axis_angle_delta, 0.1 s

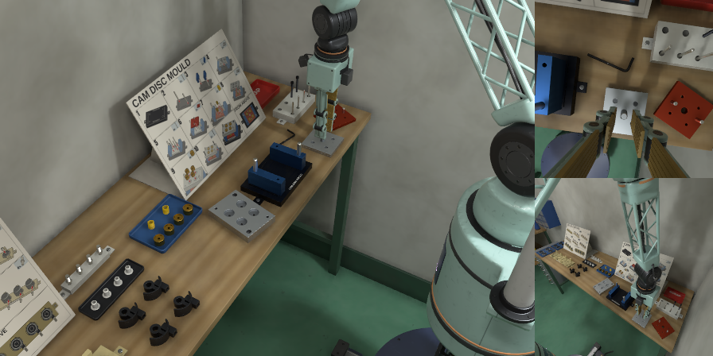R 583 -271 63, 0 0 -100, 0 -100 0, 30. Camera 54 994 1122, 36 -64 -68, -87 -50 1

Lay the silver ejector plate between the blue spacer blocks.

position: -0.1 0.0 -1.8; rotation: -0.49 -0.87 0.00 0.2
